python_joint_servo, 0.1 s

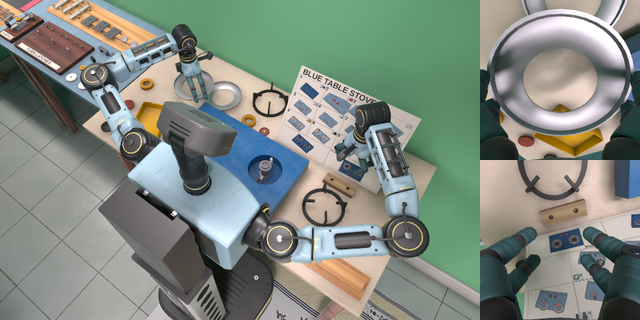R joints 105 60 -88 107 102 -103 -27, 443 -258 166, -1 0 -100, 25 97 0, 50, tips 19 -33 131, 19 33 131, -19 33 131, -19 -33 131. L joints 114 76 -107 102 -84 94 -94, 448 393 105, 1 1 -100, -49 -87 -1, 112, tips 18 80 122, 19 -80 122, -19 -80 122, -19 81 122. Torso joints 580. Base. Camera -208 -353 1120, 41 34 -85, 60 -80 -3
right.servo_j([1.838, 1.049, -1.530, 1.864, 1.785, -1.795, -0.480])
right.gripper.move(0.050)
right.move_thumb(0.019, -0.033, 0.131)
right.move_index(0.019, 0.033, 0.131)
right.move_middle(-0.019, 0.033, 0.131)
right.move_ring(-0.019, -0.033, 0.131)
left.servo_j([1.985, 1.328, -1.875, 1.784, -1.471, 1.640, -1.639])
left.gripper.move(0.112)
left.move_thumb(0.018, 0.080, 0.122)
left.move_index(0.019, -0.080, 0.122)
left.move_middle(-0.019, -0.080, 0.122)
left.move_ring(-0.019, 0.081, 0.122)
torso.move(0.580)
base.move(0.000, 0.000, 0.000)

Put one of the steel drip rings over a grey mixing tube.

right.servo_j([1.838, 1.050, -1.530, 1.866, 1.784, -1.794, -0.479])
left.servo_j([2.021, 1.366, -1.830, 2.014, -1.409, 1.697, -1.441])
left.move_thumb(0.018, 0.072, 0.126)
left.move_index(0.019, -0.065, 0.129)
left.move_middle(-0.019, -0.065, 0.129)
left.move_ring(-0.019, 0.065, 0.129)
